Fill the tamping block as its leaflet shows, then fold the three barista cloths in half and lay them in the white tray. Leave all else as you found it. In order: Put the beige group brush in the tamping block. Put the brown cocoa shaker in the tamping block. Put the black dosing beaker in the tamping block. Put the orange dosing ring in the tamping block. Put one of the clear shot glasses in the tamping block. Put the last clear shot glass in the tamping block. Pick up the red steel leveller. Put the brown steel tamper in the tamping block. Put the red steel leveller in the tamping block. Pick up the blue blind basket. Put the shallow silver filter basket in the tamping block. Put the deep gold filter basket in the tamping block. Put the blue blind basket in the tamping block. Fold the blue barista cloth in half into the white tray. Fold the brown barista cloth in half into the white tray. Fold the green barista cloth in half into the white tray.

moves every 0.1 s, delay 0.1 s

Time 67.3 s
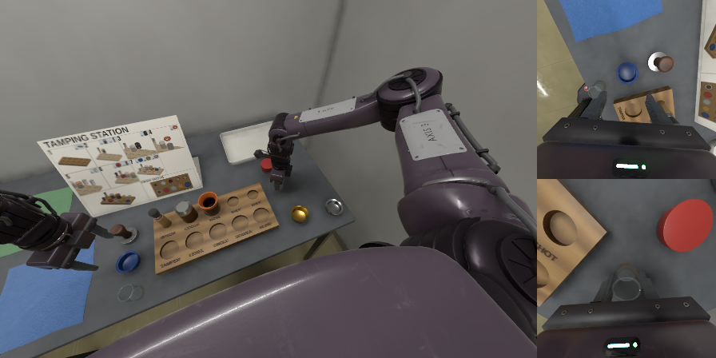C554 R512657359500600500527500596041e568546331 L391625282500600500499500600069e375531214

hold
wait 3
R501493500
R501486499
R500478498
R498472497
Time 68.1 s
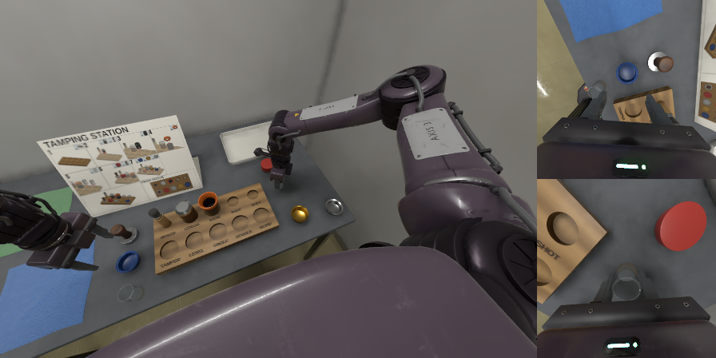C555 R512654358500600500527500596041e570544330 L391625282500600500499500600069e375531214

R487472492
R476478486e485488502
R466488481500501500500
R461495478
R463499478
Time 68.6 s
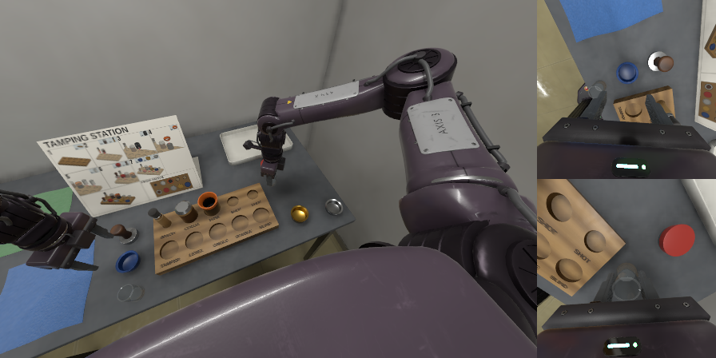C554 R498643351500600500528500596041e561540332 L391625282500600500499500600069e375531214

R468501482
R477506487
R487511491
R494511495
R499510499e492503500
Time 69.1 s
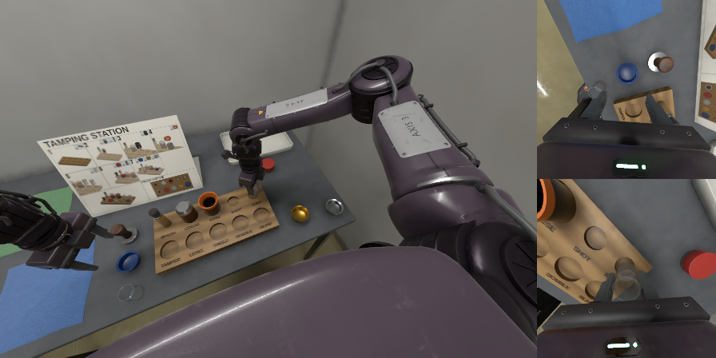C554 R486646344500600500528500596041e552544333 L391625282500600500499500600069e376531214

R501505500e495501500
hold
R502499499
hold
R502500499
R501502499
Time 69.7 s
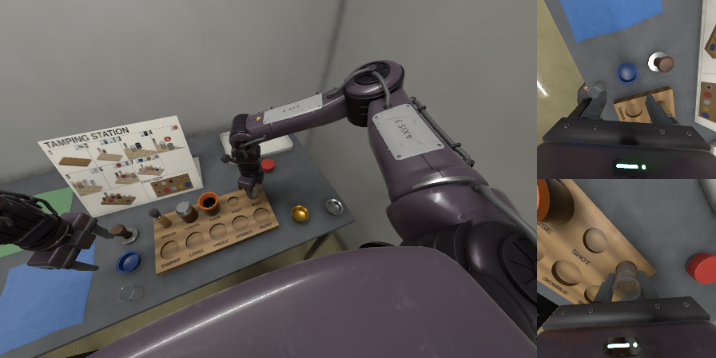C554 R486649344500600500528500596041e551544333 L391625282500600500499500600069e375531214

R501505499
R501507499
R501507499
R501505500
R501504500
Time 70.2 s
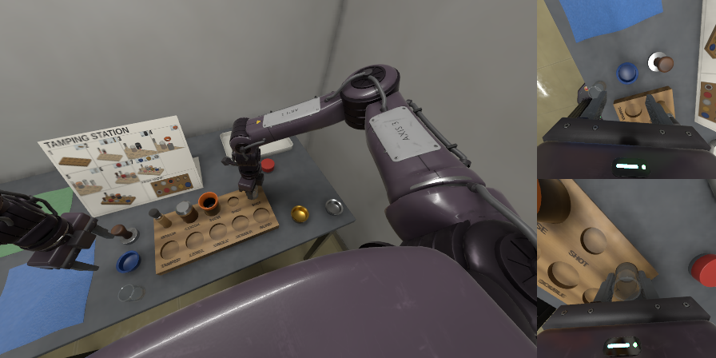C554 R486652344500600500528500596041e550547333 L391625282500600500499500600069e375531214

hold
R501501499
hold
hold
R501501499500500500515
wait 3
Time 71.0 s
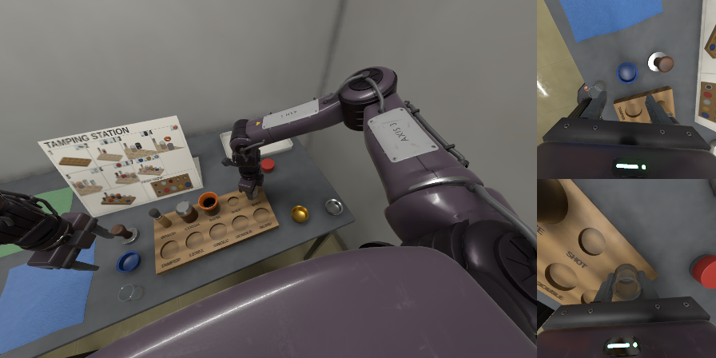C554 R486653345500600500528500596041e550547333 L391625282500600500499500600069e375531214

hold
R501500499
hold
hold
R501494499 L504501495500498500500
R501489500 L506503490500495500500
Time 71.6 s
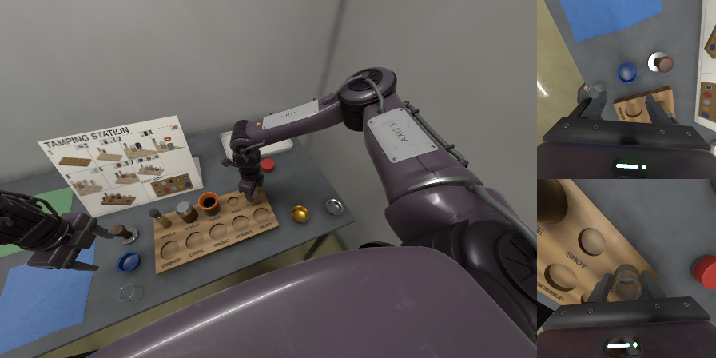C554 R486653344500600500528500596056e550547333 L391625282500600500498500600069e375531214

R501483500 L508505485500493500500e497516489
R502478500 L510506480500490500497e497522484
R504474503 L512509474500487500500e499524480
R506473509500501500507 L514511472500485501500e500525478
R509482521500504500500 L514512472500485501500e502523479
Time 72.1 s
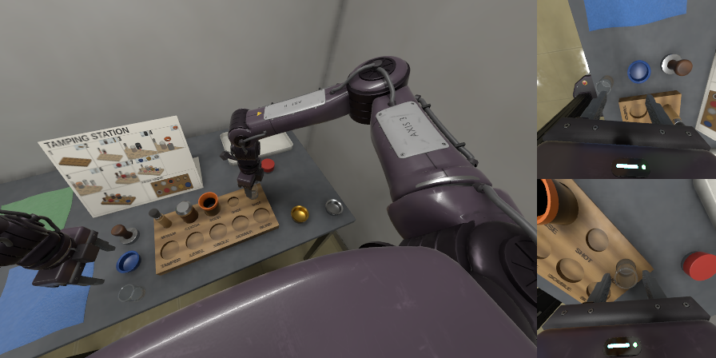C554 R487642346500600500528500596056e553540332 L396630271500600500479500598066e375544202

R513494532500507500512 L513512474500486500497e504518480
R516501537500508500500 L510514481500489500500e504512486
R515503537500507500518 L507518486499493500500
R515504536500507500500 L505522491
R514503536500507500504 L502524496500499500500
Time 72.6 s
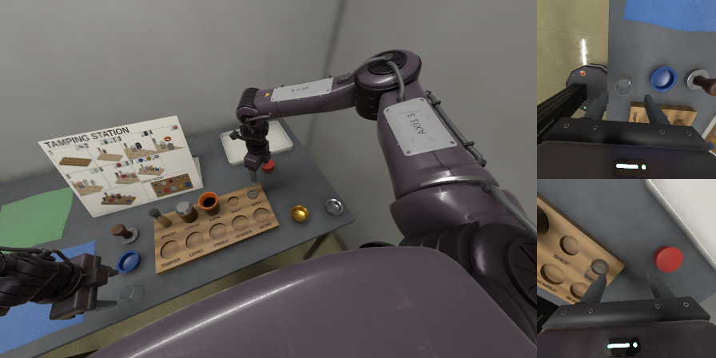C554 R494640366500600500542500591074e553541332 L401640260500600500460500591063e376550195

R513502533501506500500 L501525498
R512502528501505500500 L501525499
R510502523500504500500 L501524499
R509501519500504500504e488503500 L502522499
R507500513501503501500e492501501 L501517499e499508506
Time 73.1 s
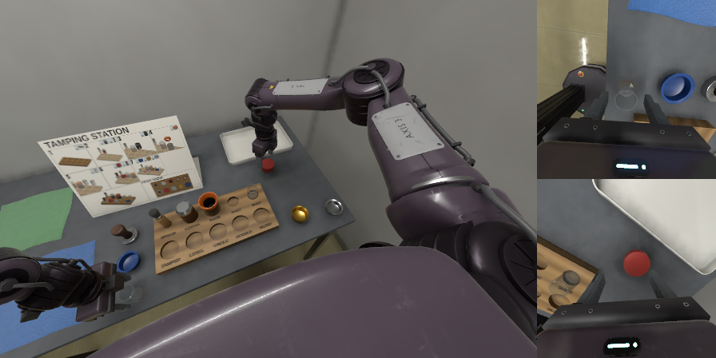C554 R499641382500600500550500586082e549544332 L401654260500600499459500591063e375549201

R504499508 L501512499e501509502
R503499503500501500500
L501501499
hold
hold
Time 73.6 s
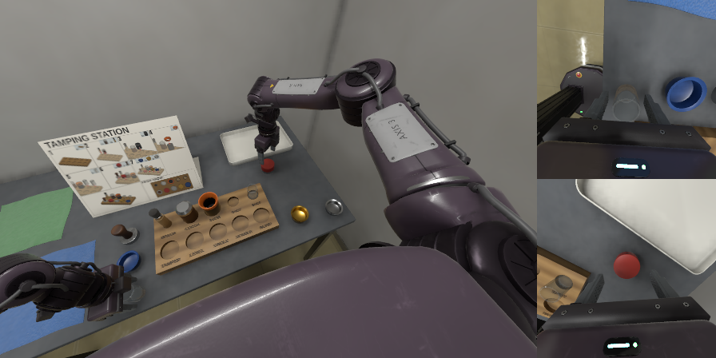C554 R500642384500600500552500586082e548544332 L401658260500600500459500591063e375552201

hold
hold
L502499500
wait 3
L501500499500500500497
hold
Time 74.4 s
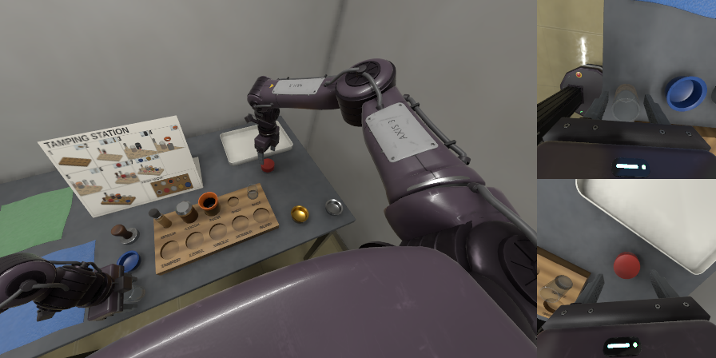C554 R500642384500600500552500586082e548544332 L401658260500600500459500591063e375552201

hold
L501499500500500500497
hold
L501499499500500500497
hold
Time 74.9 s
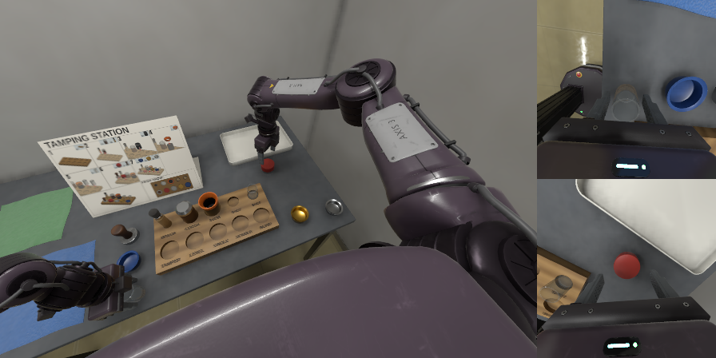C554 R500642384500600500552500586082e548544332 L401658260500600500459500591054e375552201

L502499499500500500497
hold
L501499500500500501497
hold
L501499499500500500497
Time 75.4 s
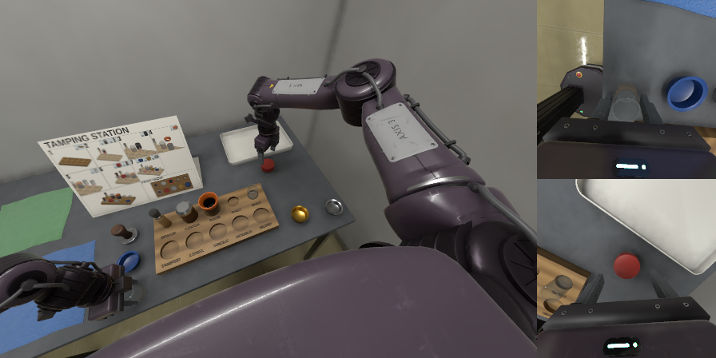C554 R500642384500600500552500586082e548544332 L401658260500600500459500591048e375552202

hold
L501499499501500500497
hold
L501499499500500500497
hold
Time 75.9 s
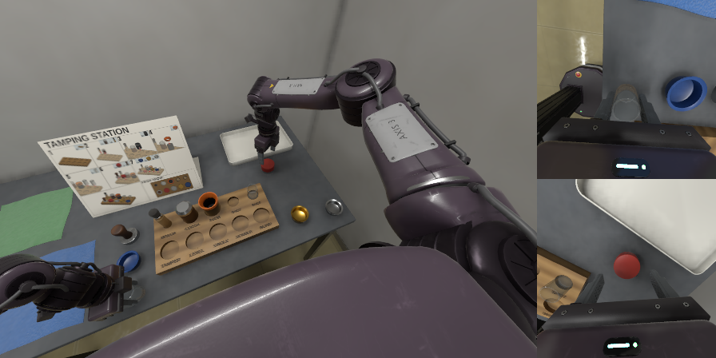C554 R500642384500600500552500586082e548544332 L401658260500600500459500591041e375552201

L501499500500500500497
hold
hold
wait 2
L501493499
L501485499
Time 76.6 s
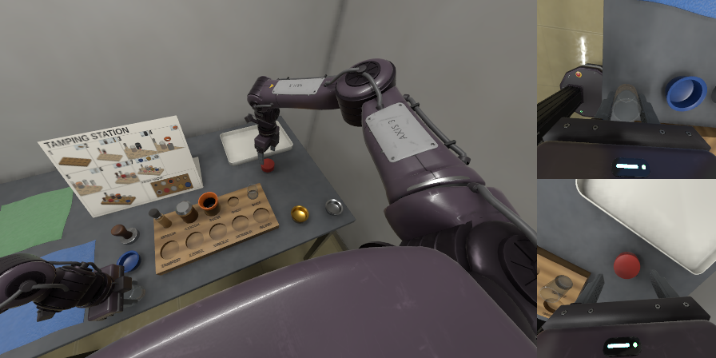C554 R500642384500600500552500586082e548544332 L401657260500600500459500591041e375551200

L501477500
L502471501
L510467507500501500500
L518467514500503500500
L527477522499505501500
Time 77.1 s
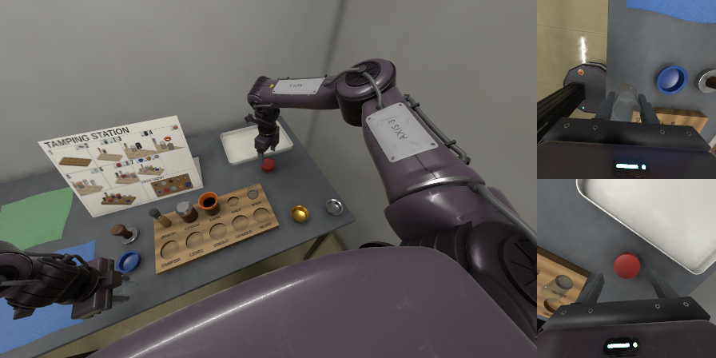C554 R500642384500600500552500586082e548544333 L405641264500600501461499592041e375550200

L535489528499506501500
L538495531500507500500
L538496531500507500500e503490563
R501499498 L538496529500506500500e509491562
L538496529500506499500e515489559
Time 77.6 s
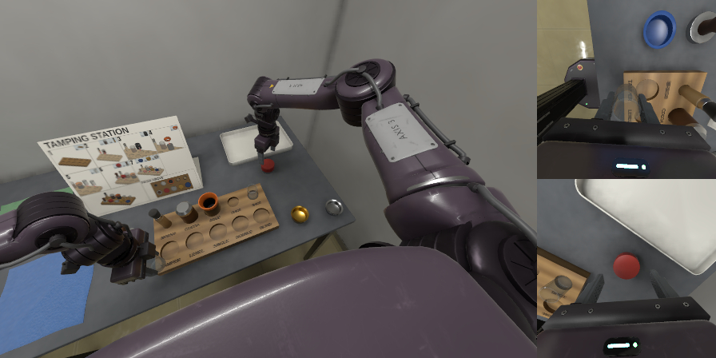C555 R500642384500600500552500586082e548544332 L425638280499600500473500596041e375545233

L538497530500507499500e520486557
L537497531501507500500e524490553
L538497530501506500500
L537496530500506500500
L536496531500507500500e532492541
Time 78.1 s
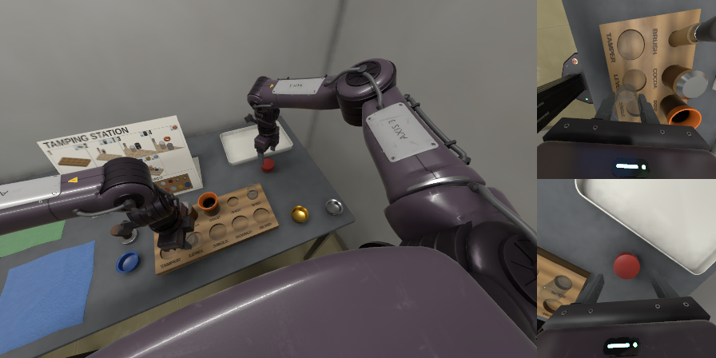C555 R500642384500600500552500586082e547544332 L445636298500600500485500599041e388541261

R501499498 L535497532500507500500e536486538
L531498535501507500500e534493532
L526499539501508500500e532498527
L521500541500508499500
L517500542500508499500
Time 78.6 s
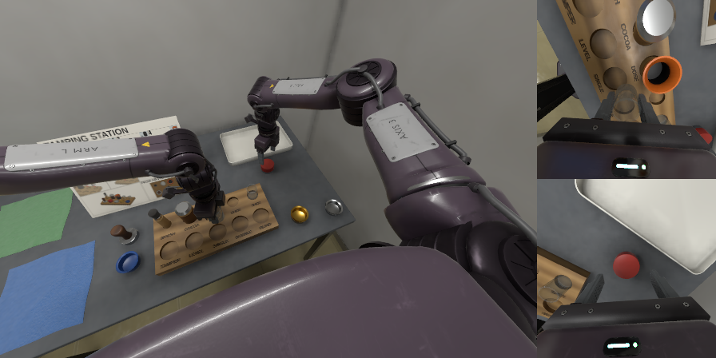C555 R500642384500600500552500586082e547544332 L462636321500600499501501600041e407537279

L514501540501508500500
L511503535501507500500
L507508524501505500500
L504515514
L502520506501501500500
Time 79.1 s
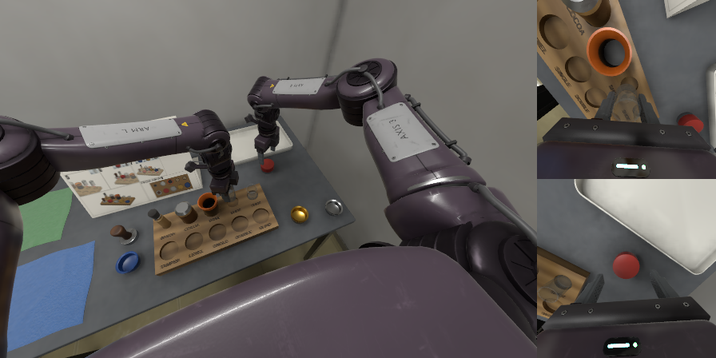C555 R500642383500600500552500586082e547544332 L467641335500600499510501599041e420540286

L499520501
L499517498
L499511498
L500505498
L500501499
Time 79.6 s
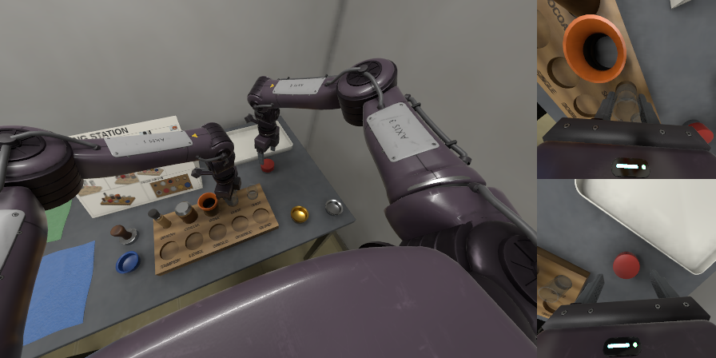C555 R500642383500600500552500586082e548544332 L467649336500600500511500599041e422545287

hold
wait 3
L498499498
L497499498
hold
hold
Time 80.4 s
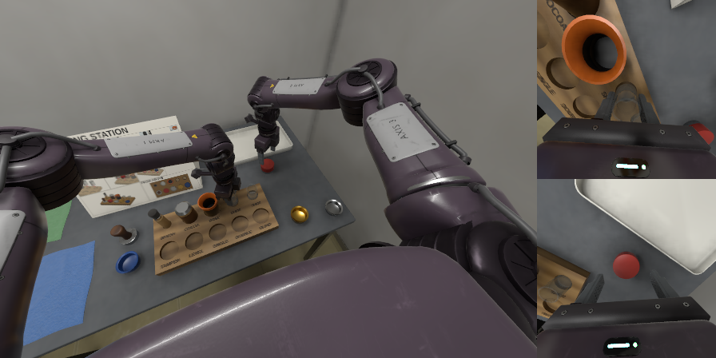C555 R500642383500600500552500586082e547544332 L466649336500600500511500599041e422545287

hold
L499503498
L499507498
L499509498
L500508498
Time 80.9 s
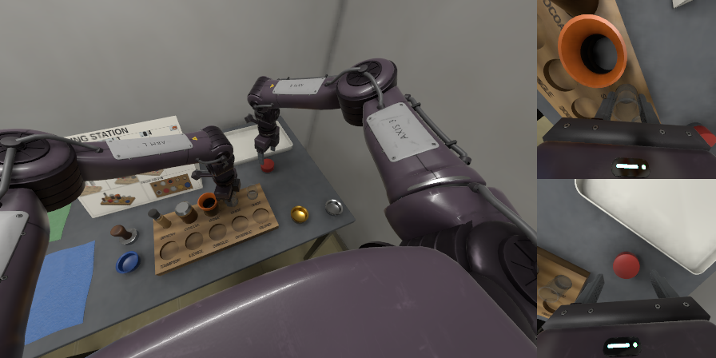C555 R500642383500600500552500586082e547544332 L466652336500600500511500599041e422547287

L500504499
hold
hold
hold
hold
L500500498500500500513
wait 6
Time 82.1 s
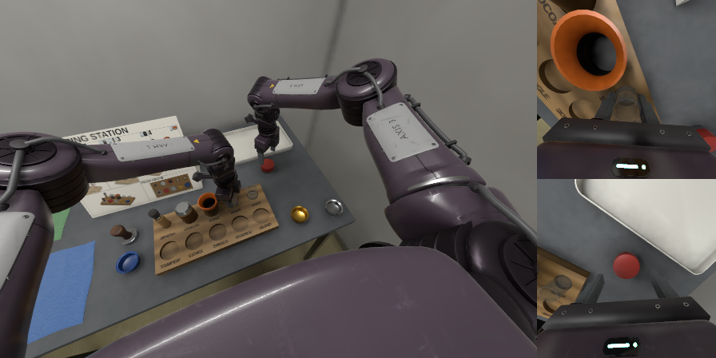C555 R500642383500600500552500586082e547544332 L466653336500600500511500599041e422548287

hold
L499499499
hold
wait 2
R500500498 L499493499
R500501498 L499485499
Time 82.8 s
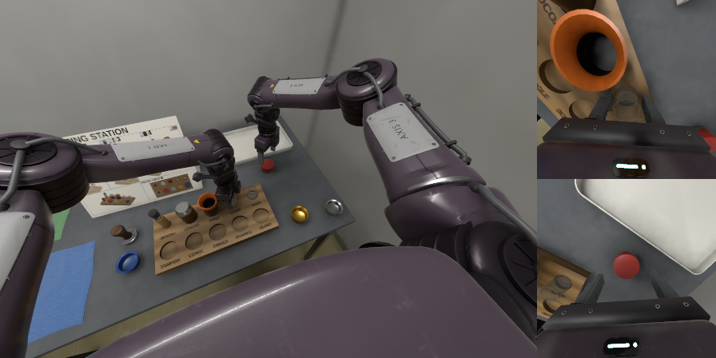C555 R500642383500600500552500586082e547544332 L466652336500600500511500599054e422547287

R500501498 L500477499
R500501498 L500470498
R500502498 L499462498
R500503498 L497456498
R500503498 L488457495500499500500
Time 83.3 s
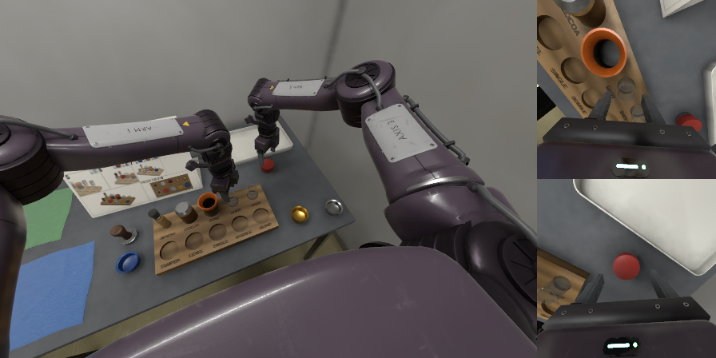C555 R500644384500600500552500586082e547545332 L466634336500600500511500599054e419537285

R500503498 L478463491500497500500e483476487
R499503498 L467477487500495500500e476482483
R499504498 L457490484500494500503
R499504498 L454498482499493499500
R499504498 L454500482499493500500
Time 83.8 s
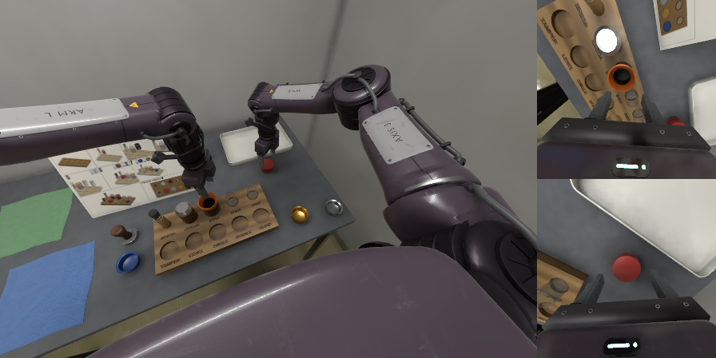C555 R500647384500600500552500586082e547546332 L444623328500600500500500600057e404529274

R500505498 L454501482500494500500
R501506498 L455500483500494500500
R501506498 L455500482500494500500
R501506498 L455500482500494500500
R501507499 L455500483500493501503
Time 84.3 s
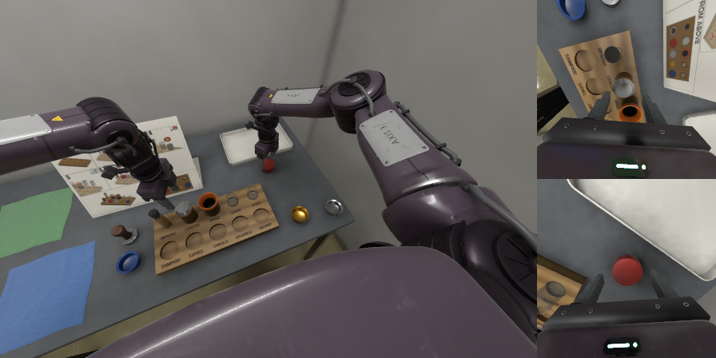C555 R500650383500600500552500586082e546549332 L421624320501600500489500599057e388530258

R501507499 L455500483500493501500e485499475
R501507498 L455500483500494500500
R501506498 L455500483500494500504
R501505499 L455500482500493500500
R501505499 L456500483500493500500
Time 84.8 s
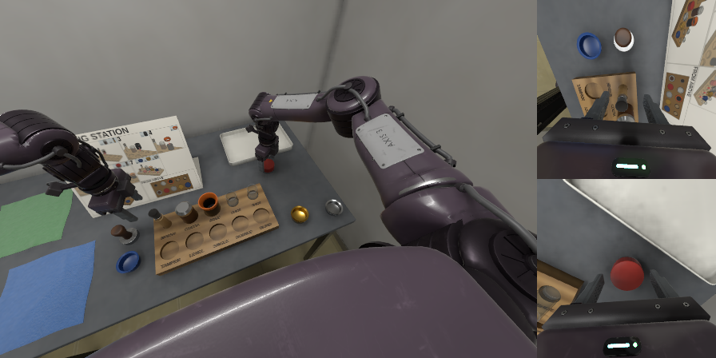C555 R500654384500600500552500586082e545551332 L396624311501600501477500597061e380531241

R501505498 L458502484500494500500
R501504498501500500497 L461505484499494501500
R501504499501500500497 L470511488499496501500
R501504499 L481519492500498501500
R501503499 L490525495
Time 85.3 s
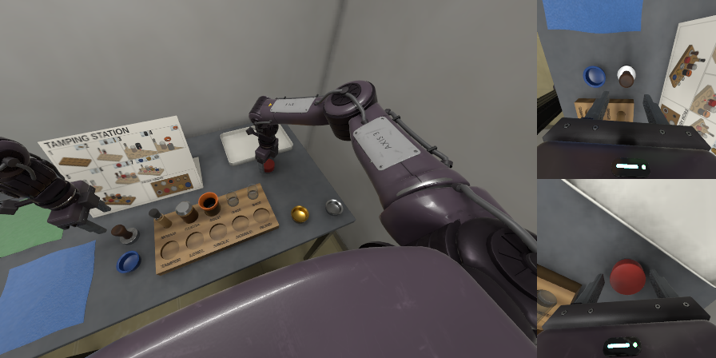C555 R500657384500600501551499586079e544553332 L376631304500600500468500595061e376535234

R502502499 L497528498500499500500
R502503499 L500529499
R502503499 L501529499e502508512
L501527499
R502501498 L502524500
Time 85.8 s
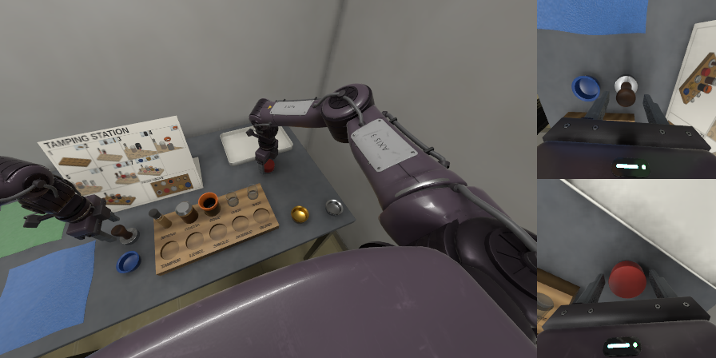C555 R500659384500600501551499586079e544554332 L376647303501600499467501595061e377540238

L502519499
L502512499
R501500499 L501505499
hold
hold
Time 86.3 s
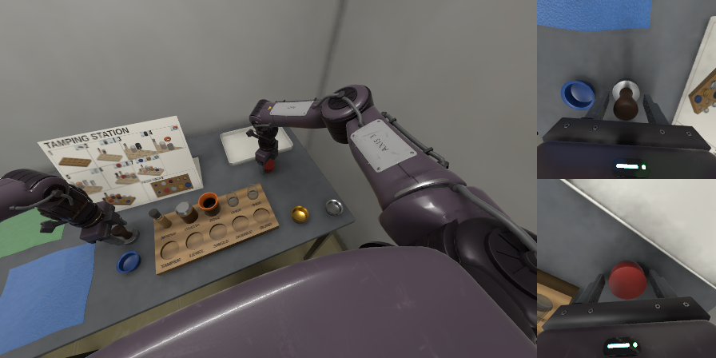C555 R500659384500600501551500586079e544555332 L376653303500600500467500595061e377543240

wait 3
L503498500
hold
R502499498
hold
hold
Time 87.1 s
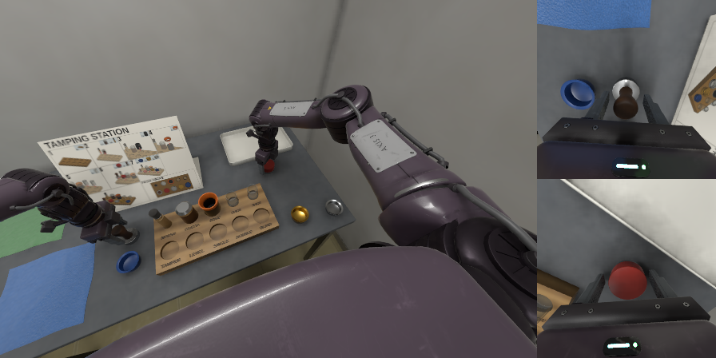C555 R500659383500600501551499586079e544555332 L376653304500600500467500594061e377543240

R501499499500500500494 L502499499500500500494
hold
hold
hold
R502499498500500500494
